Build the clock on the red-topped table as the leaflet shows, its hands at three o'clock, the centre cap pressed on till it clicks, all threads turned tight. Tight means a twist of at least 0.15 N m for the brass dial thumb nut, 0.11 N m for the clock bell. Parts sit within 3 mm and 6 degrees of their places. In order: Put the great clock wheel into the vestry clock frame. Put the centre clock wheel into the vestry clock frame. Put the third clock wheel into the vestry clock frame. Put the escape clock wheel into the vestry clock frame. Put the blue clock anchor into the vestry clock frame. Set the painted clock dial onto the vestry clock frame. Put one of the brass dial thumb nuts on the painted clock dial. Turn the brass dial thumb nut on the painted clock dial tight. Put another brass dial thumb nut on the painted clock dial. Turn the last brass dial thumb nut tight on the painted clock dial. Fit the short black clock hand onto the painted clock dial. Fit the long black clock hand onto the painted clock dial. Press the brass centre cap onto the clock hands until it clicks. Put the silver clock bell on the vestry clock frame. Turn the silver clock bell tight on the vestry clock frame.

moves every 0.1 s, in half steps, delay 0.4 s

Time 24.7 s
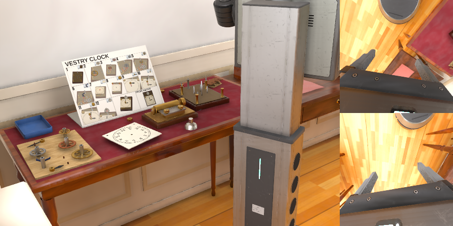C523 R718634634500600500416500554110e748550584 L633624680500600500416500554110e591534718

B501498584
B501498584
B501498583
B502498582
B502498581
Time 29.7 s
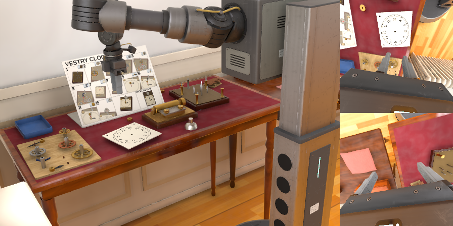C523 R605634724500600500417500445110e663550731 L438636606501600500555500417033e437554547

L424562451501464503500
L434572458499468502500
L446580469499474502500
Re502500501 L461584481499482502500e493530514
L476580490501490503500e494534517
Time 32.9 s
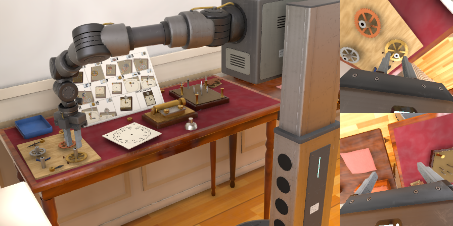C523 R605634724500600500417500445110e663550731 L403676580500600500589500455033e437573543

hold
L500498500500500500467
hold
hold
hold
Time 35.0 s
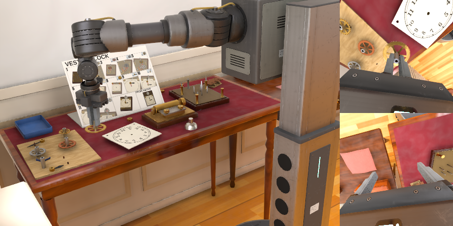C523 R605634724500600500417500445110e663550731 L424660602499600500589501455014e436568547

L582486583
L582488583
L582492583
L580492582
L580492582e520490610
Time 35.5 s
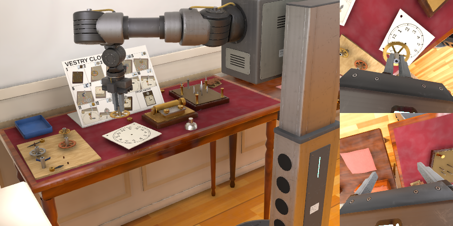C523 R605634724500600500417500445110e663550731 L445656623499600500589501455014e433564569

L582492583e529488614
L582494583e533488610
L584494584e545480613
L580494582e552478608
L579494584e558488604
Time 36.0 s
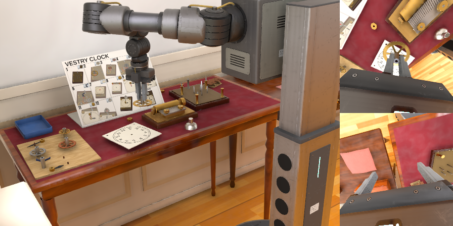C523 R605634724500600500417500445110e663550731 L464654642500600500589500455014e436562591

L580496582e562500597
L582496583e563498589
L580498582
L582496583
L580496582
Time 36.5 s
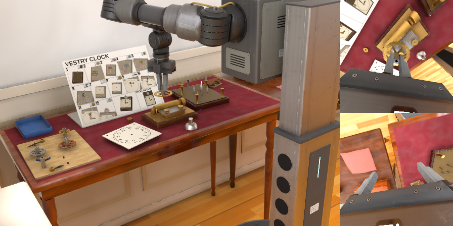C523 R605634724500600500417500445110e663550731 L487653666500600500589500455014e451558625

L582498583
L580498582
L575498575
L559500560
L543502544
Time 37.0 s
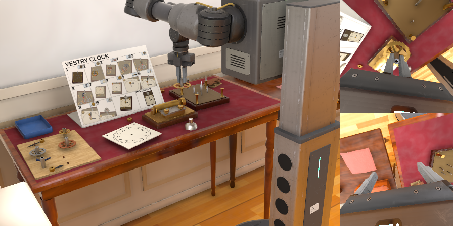C523 R605634724500600500417500445110e663550731 L508653687500600500589500455014e471560646

L521508521
L505516507
L500514500
hold
hold
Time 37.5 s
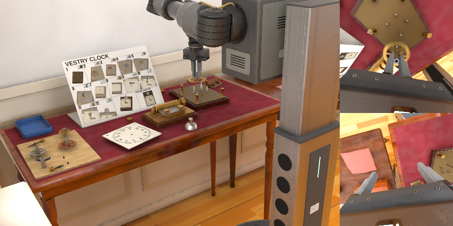C523 R606634724500600500417500445110e663550731 L522653701500600500589500455014e488562656

hold
L498508499
L498520499
L498534499
L500542500
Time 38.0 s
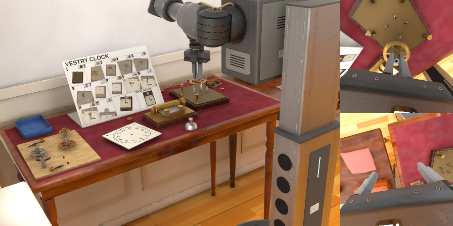C523 R605634724500600500417500445110e663550731 L522655701500600500589500455014e488563656

L500540500
L500530500
L500514500
hold
hold
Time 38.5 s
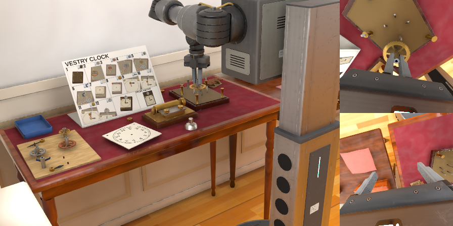C523 R605634724500600500417500445110e663550731 L522664701500600500589500455014e488569657

hold
L498500499
L498504499
L500508500
L500510500
L500512500
L500512500
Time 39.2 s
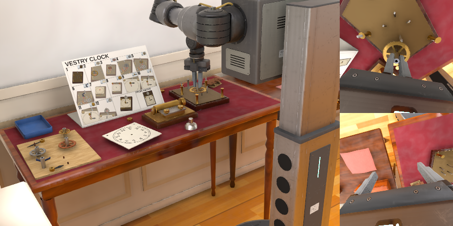C523 R605634724500600500417500445110e663550731 L522666701500600500589500455014e489571657

L500512500
L500510500
L500510500
L500510500
L500512500
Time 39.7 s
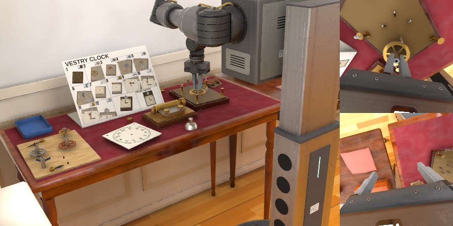C523 R605634724500600500417500445110e663550731 L522669701500600500589500455014e489573657

L500512500
L500510500
L500510500
L500510500
L500512500
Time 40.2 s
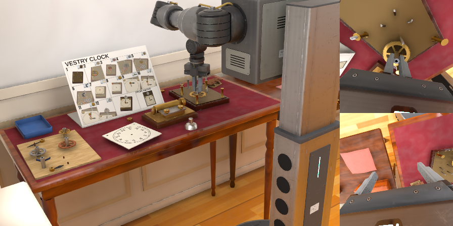C523 R605634724500600500417500445110e663550731 L522672701500600500589500455014e490575657

L500510500
L500510500
L500506500
hold
hold
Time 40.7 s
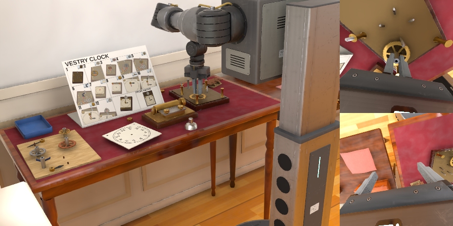C523 R605634724500600500417500445110e663550731 L522674701500600500589500455014e490577657

L500502500500500500511
hold
hold
hold
L498492499
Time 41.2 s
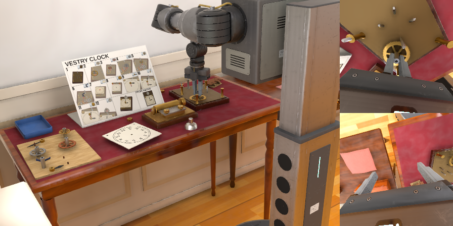C523 R605634724500600500417500445110e663550731 L522676701500600500589500455018e490577657

L498480499
L496466498500500500508
L492458494
L474460481
Re502500501 L448466461500498500500e441464471
L427474444500496500500
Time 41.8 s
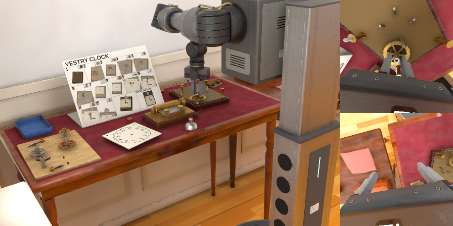C523 R605634724500600500417500445110e663550731 L522673701500600500589500455025e489575657

L412480434500496500500
L406486429498496499500
L407490430498496499500
L407492430
L406494429500496500500
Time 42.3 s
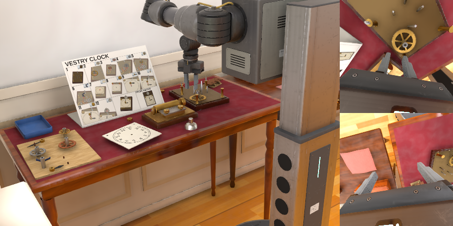C523 R605634724500600500417500445110e663550731 L512665694499600501590501456033e478568651

L406494429
L406496429500496500500
L406498429e446484415
L404498428498496499500e453486414
L406498429
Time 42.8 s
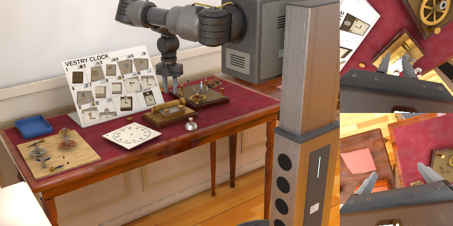C523 R605634724500600500417500445110e663550731 L485662674500600501592501460033e452564628

L406500429500496500500
L405498431499496502500
L404500428499496502500
L406500429500496500500
L406500429500496500500
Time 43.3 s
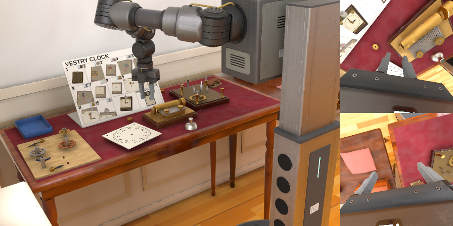C523 R605634724500600500417500445110e663550731 L463662658500600500593500462033e442562609

L406502429500496500500e489494428
L404502428e491506431
L406502429499496502500e493516432
L406504429
L406506429500496500500
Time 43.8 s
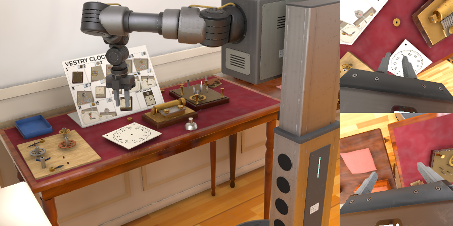C523 R605634724500600500417500445110e663550731 L437662638500600500594500465033e434562583

L406506429500496500500
L406512429499496502500
L406514432499496502500
L416518439
L434524452500498500500
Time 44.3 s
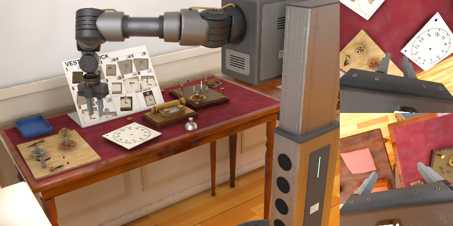C523 R605634724500600500417500445110e663550731 L414663622500600500595500468033e433565570

L458526468499498502500
L479528483
L493520496
hold
L500502500
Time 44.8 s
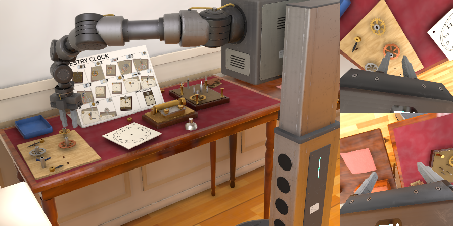C523 R605634724500600500417500445110e663550731 L391668604501600500596499471033e433570569

hold
hold
L500510500
L498520499
L496534498
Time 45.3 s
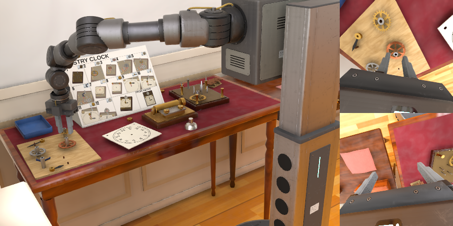C523 R605634724500600500417500445110e663550731 L390671603500600500596500471033e433572570

L496540498
L498538499
L500528500
hold
L501504498
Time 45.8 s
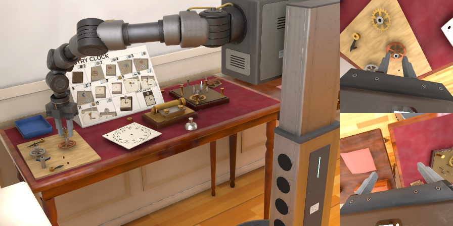C523 R605634724500600500417500445110e663550731 L389676603500600500596500471033e433576572

hold
L500500500500500500467
hold
L500500500
hold
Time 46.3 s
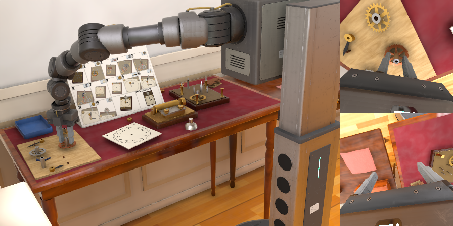C523 R605634724500600500417500445110e663550731 L389681603500600500596500471033e433578573

hold
hold
hold
hold
L500488500
L502474501
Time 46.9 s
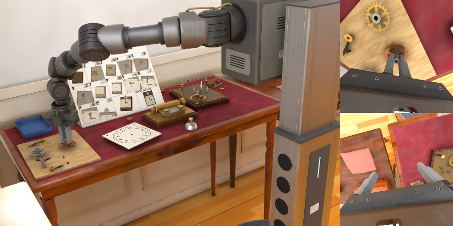C523 R605634724500600500417500445110e663550731 L389681603500600500596500471014e433578573

L505456503
L513444509
L531438524
L551444541
L568454556
L580462564
L585470566
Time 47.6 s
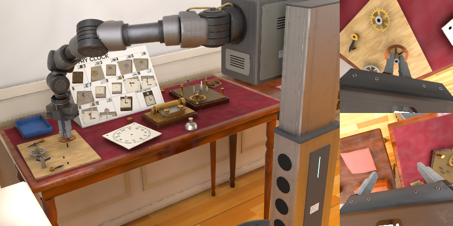C523 R605634724500600500417500445110e663550731 L391672604499600500596500471014e433571569

L587474567
L587480567
L588482570
L588484570
L590486571
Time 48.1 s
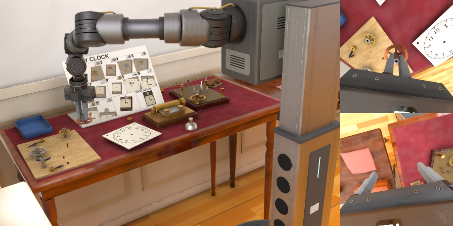C523 R605634724500600500417500445110e663550731 L410661619499600500596501471014e433566570

L588488570
L588488570
L588490570
L588490570e518488578
L589492568e527474589
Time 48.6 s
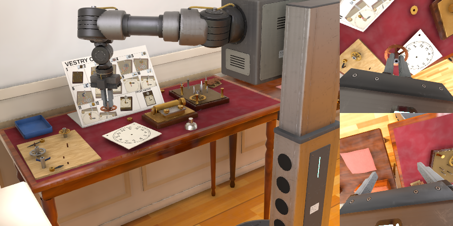C523 R605634724500600500417500445110e663550731 L432657637499600500596500471014e434564583

L590492571e533476592
L590494571e536488589
L588494570e537500583
L588494570e544500584
L588494570e552498586
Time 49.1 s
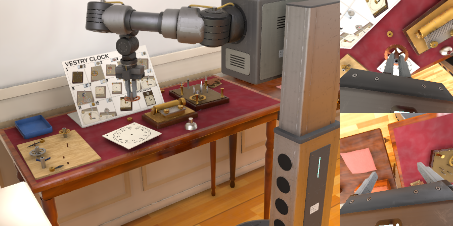C523 R605634724500600500417500445110e663550731 L455655655500600499596500471014e440561605

L591496569e557494584
L591496569e566486584
L586496569e572482580
L588496570
L588496570
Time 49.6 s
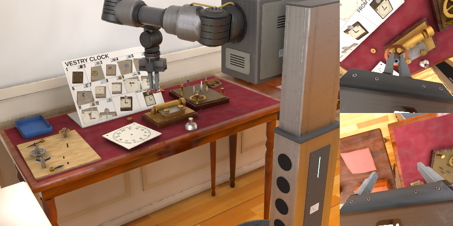C523 R605634724500600500417500445110e663550731 L478654673500600500596500471014e453560627

L590498571
L588498570
L589498568
L585498566
L581498562
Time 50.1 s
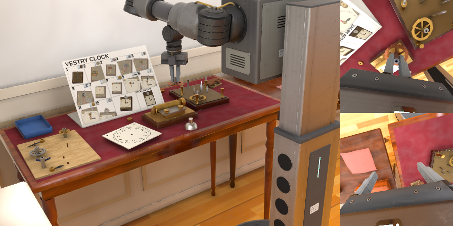C523 R605634724500600500417500445110e663550731 L501653691500600499596500471014e473559647

L565500550
L545502535
L523508520
L507514508
L500512500
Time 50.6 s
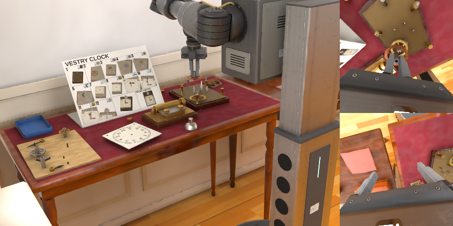C523 R605634724500600500417500445110e663550731 L521653707500600499596500471014e492561658

L499506497
hold
hold
hold
L500502500
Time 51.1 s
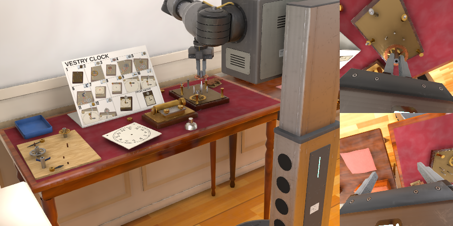C523 R605634724500600500417500445110e663550731 L527655712500600500596500471014e501564661

L500504500
L500508500
L500510500
L498512499
L498510499
L498510499
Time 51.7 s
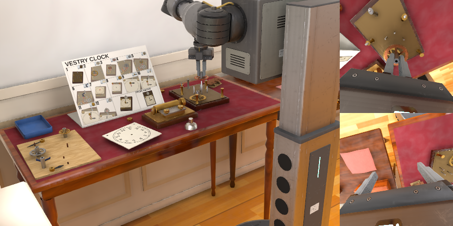C523 R605634724500600500417500445110e663550731 L527656712500600500596500471014e501564661

L500510500
L500512500
L500512500
L500512500
L500512500
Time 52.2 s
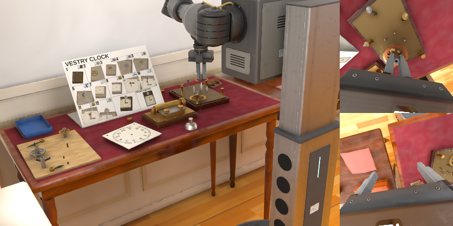C523 R605634724500600500417500445110e663550731 L527659712500600500596500471014e501566662

L500512500
L500510500
L500510500
L498512499
L498512499
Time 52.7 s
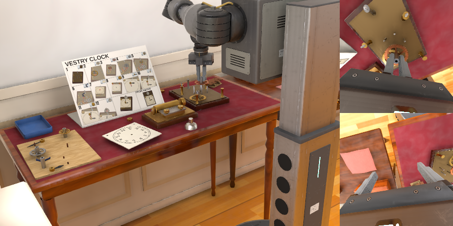C523 R605634724500600500417500445110e663550731 L527662712500600500596500471014e502569662

L500512500
L500510500
L500510500
L500512500
L500512500
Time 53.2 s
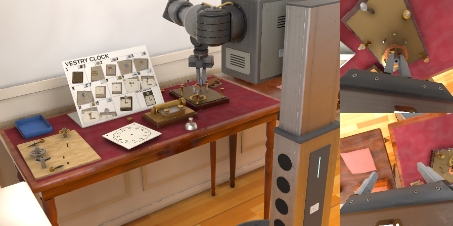C523 R605634724500600500417500445110e663550731 L527666712500600500596500471014e502571662

L500512500
L500512500
L500512500
L500510500
L498510499
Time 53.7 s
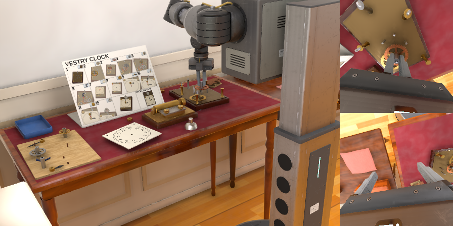C523 R605634724500600500417500445110e663550731 L527669712500600500596500471014e503573662

L498512499
L500512500
L500512500
L500512500
L500512500
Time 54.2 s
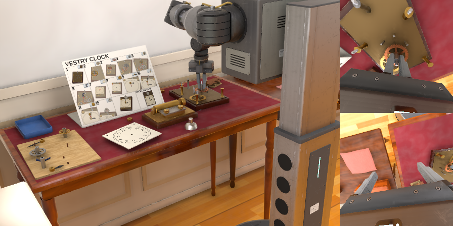C523 R605634724500600500417500445110e663550731 L527672712500600500596500471014e503576662

L500510500
L500510500
L498508499
hold
hold
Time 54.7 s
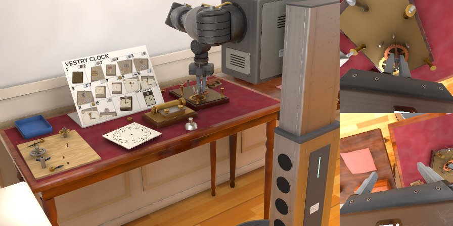C523 R605634724500600500417500445110e663550731 L527675712500600500596500471014e504578662

L500500500
hold
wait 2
L500500500500500500511
hold
hold
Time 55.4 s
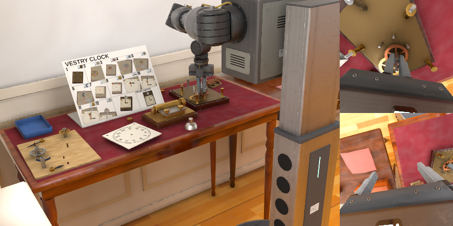C523 R605634724500600500417500445110e663550731 L527676712500600500596500471014e505578662

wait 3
L500496500
L498488499
L499474497
L499456497
L500442500
L500438500
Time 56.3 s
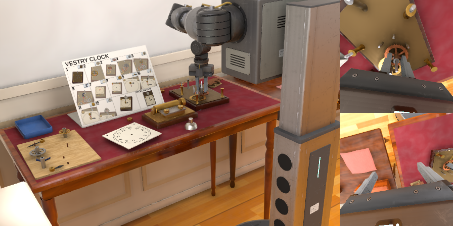C523 R605634724500600500417500445110e663550731 L527675712500600500596500471025e505578662

L495446496
L485456486
L472466475
L456474463
L442478449
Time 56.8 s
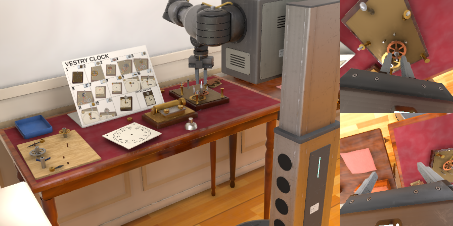C523 R605634724500600500417500445110e663550731 L527664712500600500596500471025e502570662

L430482439
L424488433
L421492430
L423494431
L430496439
